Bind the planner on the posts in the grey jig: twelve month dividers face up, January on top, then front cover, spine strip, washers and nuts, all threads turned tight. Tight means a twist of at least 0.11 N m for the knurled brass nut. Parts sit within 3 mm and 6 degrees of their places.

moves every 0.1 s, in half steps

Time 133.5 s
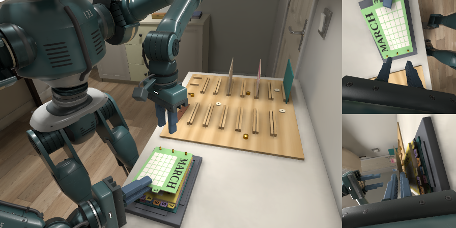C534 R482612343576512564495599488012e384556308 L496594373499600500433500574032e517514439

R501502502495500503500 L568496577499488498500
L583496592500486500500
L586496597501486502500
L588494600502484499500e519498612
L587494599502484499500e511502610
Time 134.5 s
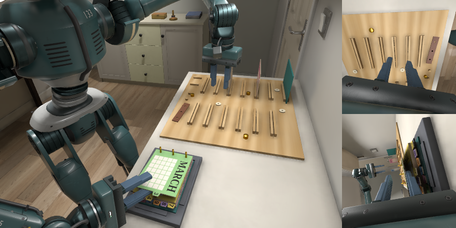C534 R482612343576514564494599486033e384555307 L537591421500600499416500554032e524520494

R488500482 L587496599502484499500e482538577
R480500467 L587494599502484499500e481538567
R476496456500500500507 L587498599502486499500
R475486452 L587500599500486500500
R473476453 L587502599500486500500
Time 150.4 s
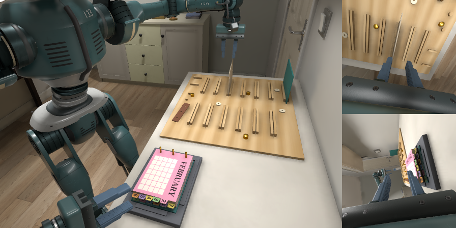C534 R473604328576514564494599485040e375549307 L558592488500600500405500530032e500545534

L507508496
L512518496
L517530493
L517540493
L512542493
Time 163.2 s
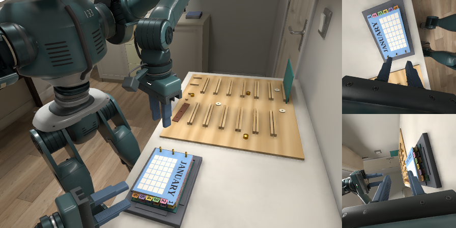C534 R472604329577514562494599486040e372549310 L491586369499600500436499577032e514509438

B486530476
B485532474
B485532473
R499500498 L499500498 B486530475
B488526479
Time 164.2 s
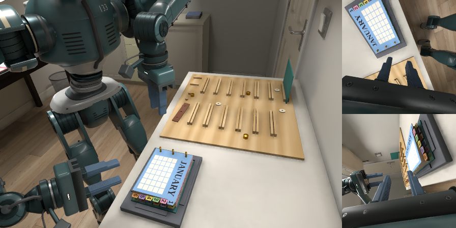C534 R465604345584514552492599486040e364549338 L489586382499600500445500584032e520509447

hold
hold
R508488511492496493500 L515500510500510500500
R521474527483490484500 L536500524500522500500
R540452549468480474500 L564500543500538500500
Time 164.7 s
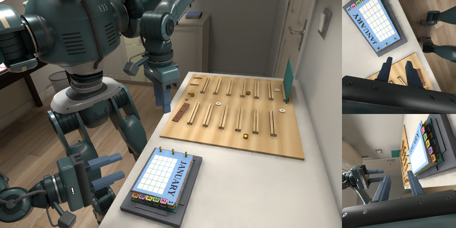C534 R468600349583512555500597478040e364549338 L494586386499600500455500589032e522509450

R554436567456472465500 L586500558500554500500
R560430579453470459500 L602500568502562499500
R562432590458472459500e544488493 L607500572502566499500
R560434595464476463500e551490493 L608500574502568499500
R560438599469478464500e556494495 L608502574501570497500
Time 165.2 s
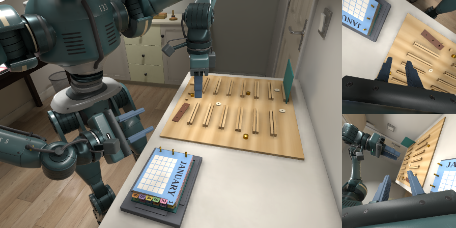C534 R482584369571509569538578451040e375546336 L517586402499600501505499600032e535514473

R558446600475480466500e560500497 L609502573501570497500
R554450596479482468500e564500500 L609500573502570499500
R544458578482486475500 L610500575502570499500
R532470555487490484500 L608500574501570497500
R516484530493496490500 L609500573501570497500
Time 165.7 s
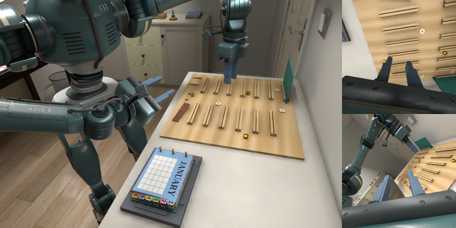C534 R495571392562506578564555446040e389546336 L549586424501600501568498574032e540521496

R506494511 L609498573501570497500e498518560
R500500500 L607500572501568497500e497514549
L609500573501568497500e497514540
R500500500 L607506572501564497500
L609510573499560498500
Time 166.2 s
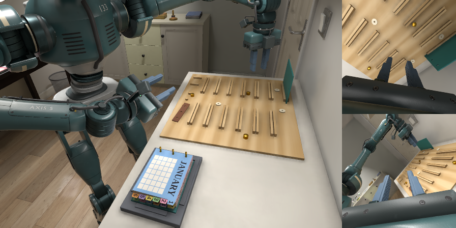C534 R495571392562506578564554445040e390546336 L577587444503600501597497524032e539526508

L606510570499556498500
L607512572501556497500
L603512570501554497500
L594510561501548497500
L572508545499536498500
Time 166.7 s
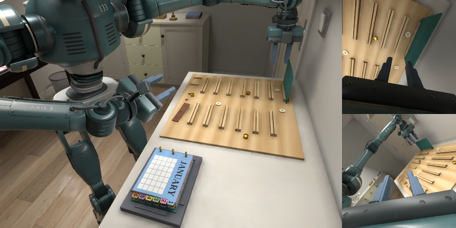C534 R495571392562506578564554445040e390546336 L603590462503600499598497478032e540531507

L547506529499526498500
L523502513
L508500502
hold
hold
hold
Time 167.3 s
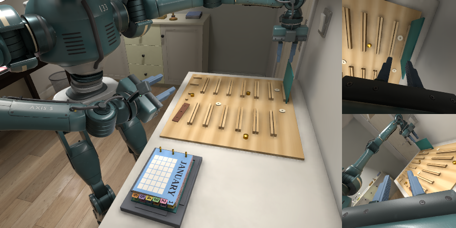C534 R495571392562506578564554445040e390546336 L607590465503600499595497470032e541532504

L505506497
L513512495500502500500
L523524492
L529532491
L525540491
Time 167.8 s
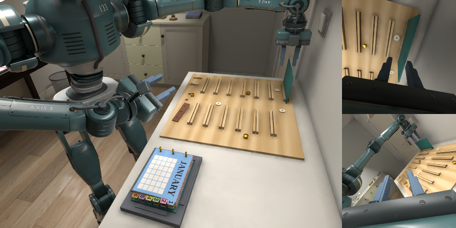C534 R495571392562506578564554445040e390546336 L611594464503600499595497470032e542535496

L517542493
L510534497
L504522500500500500468
hold
L500504500
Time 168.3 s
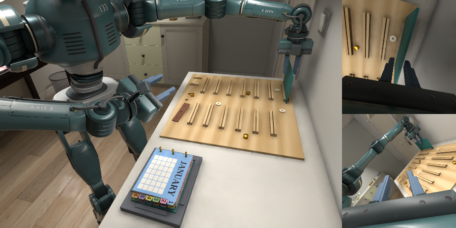C534 R495571392562506578564554445040e390546336 L614602463503600499595497469023e543540490

hold
hold
hold
L500498500
L500490500
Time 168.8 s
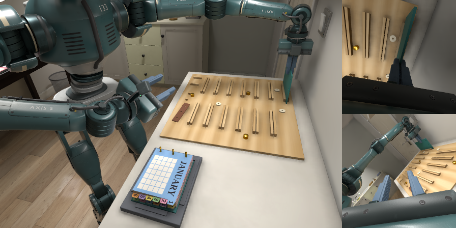C534 R495571392562506578564554445040e390546336 L614602462503600499595497469003e543540490

L498478501502498499500
L490464498504490498500
L478454493504478495500
L457456487508458494500e494456553
L439466480513440491500e492456545
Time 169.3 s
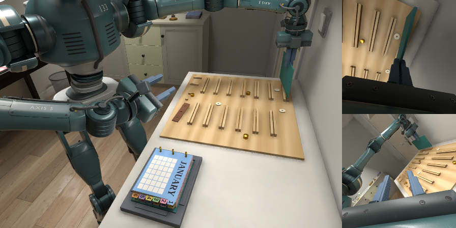C534 R495571392562506578564554445040e390546336 L609593461506600503599494485003e542533498

L428476475515428490500e493462529
L422480474517422489500
L419482475518420491500
L418482474518420491500
L418482474520422494500
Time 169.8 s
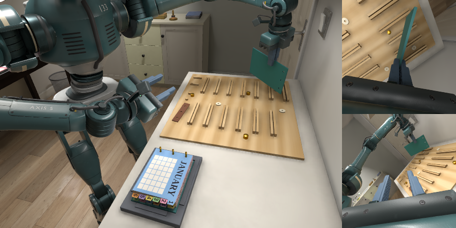C534 R495571392562506578564554445040e390546336 L589588455508597524585481549003e540525501

L415482473521422500500
L416484475521422505500
L418484474519424506500
L417482472518426508500e497490465
L414482471518426508500
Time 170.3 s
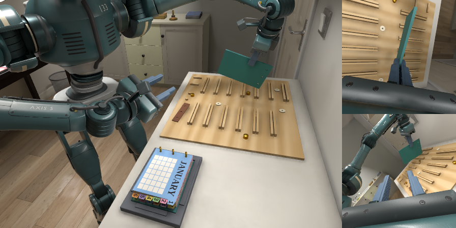C534 R495571392562506578564554445040e390546336 L567583447483591538537470588003e540522491

L416482470518426508500
L418482469516428512500
L419482468513428516500
L424482468508432516500
L426482467507432517500
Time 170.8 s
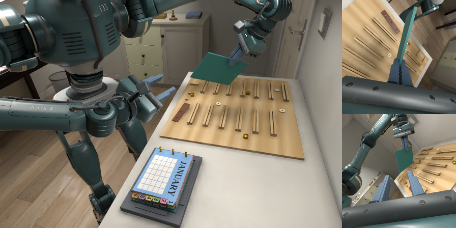C534 R495571392562506578564554445040e390546336 L546579439451583528481458589003e540522490

L425482465505432518500e499498537
R501500502 L426482463504432520500
R503500505 L430482463503434519500
R508500511 L434484461504442516500
R513500516 L435486455503452514500
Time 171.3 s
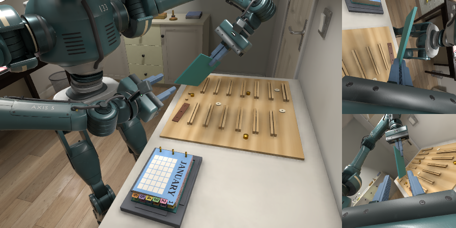C534 R496571393562506578564554445040e391546336 L527574429431573497443449564003e540523501

R518502520 L443490449500468509500
R518502520 L452492449500484504500
R514502518 L465496460
R510500510 L478498471500498500500
L490500485
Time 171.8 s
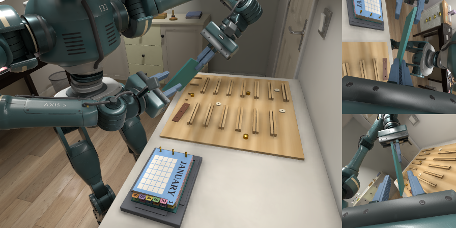C534 R499572398562506578564554445040e395547337 L516573418430570487436445554003e540522498

hold
hold
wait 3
L503498501
hold
R501500502
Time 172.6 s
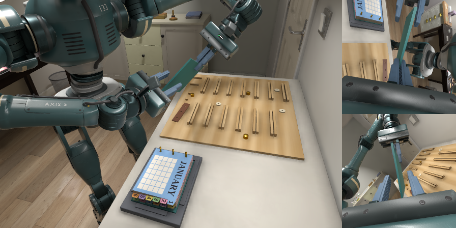C534 R500572398562506578564554445040e395547337 L516572418430570487436446554003e540522498

hold
hold
R500500500500498500460
hold
hold
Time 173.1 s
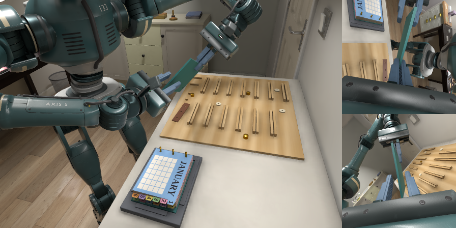C534 R500572398561506579564554446025e396547337 L516572418430570487436446554003e540522498

hold
hold
hold
hold
hold
L500500500500500500529
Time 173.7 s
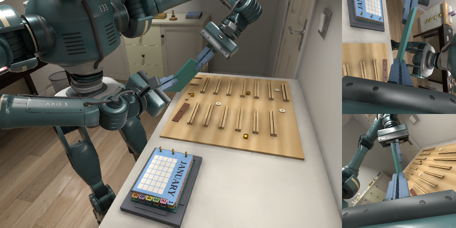C534 R500572398562506579564554446003e396547337 L516572418430570486435446554003e540522498

hold
hold
hold
hold
hold
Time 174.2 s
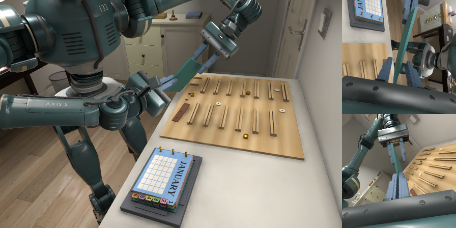C534 R500572398561506579564554446003e396547337 L516572418430570486435446554032e540522498

hold
R497504499 L503498501
R492508498 L505494502
R485514490504502503500 L510490502500502500500
R481520476506504506500 L511486499499502498500
R476528451512506514500e470500495 L504492486498504492500e496482484
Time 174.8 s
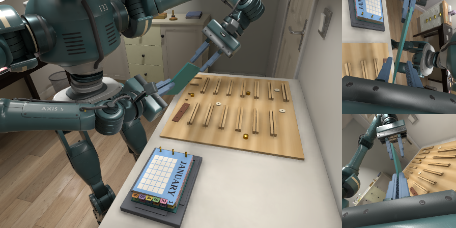C534 R498574397562505578563556446003e393549337 L517571418430570487436446554032e540521498

R471534425521508523500e466494496 L493498474500508487500
R468538402528510531500 L480508459499512480500
R467540391531512536500 L471514450498514476500
R468540385531514538500 L467518447497516474500
R466542382533516537500 L466518445497516472500
